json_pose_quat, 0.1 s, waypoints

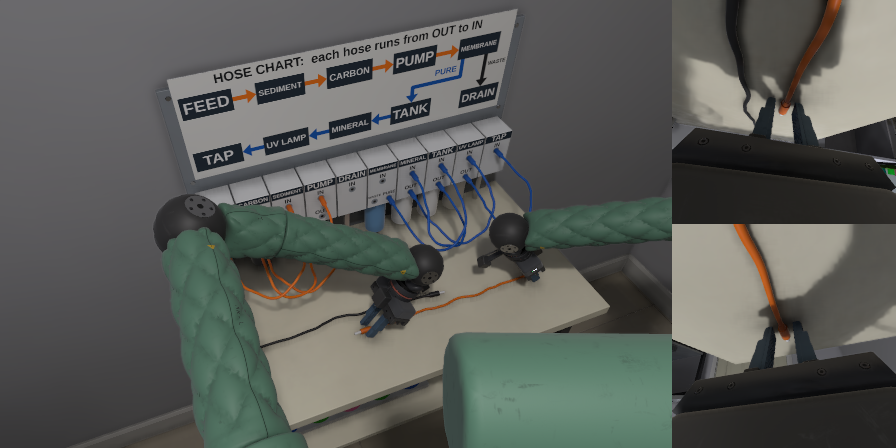R 631 -460 795, 2 -49 -87, 100 5 -1, 26. L 600 -22 796, -4 58 -81, -100 -7 0, 25. Camera -40 217 1827, 68 -18 -71, -28 -96 -3
{"right": {"position": [0.631, -0.460, 0.795], "rotation": [0.184, 0.665, 0.702, -0.178], "gripper": 0.026}, "left": {"position": [0.600, -0.022, 0.796], "rotation": [0.209, -0.695, 0.650, 0.225], "gripper": 0.025}}

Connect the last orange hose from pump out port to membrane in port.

{"right": {"position": [0.632, -0.460, 0.794], "rotation": [0.183, 0.665, 0.702, -0.179], "gripper": 0.000}, "left": {"position": [0.600, -0.022, 0.795], "rotation": [0.210, -0.693, 0.653, 0.223], "gripper": 0.004}}
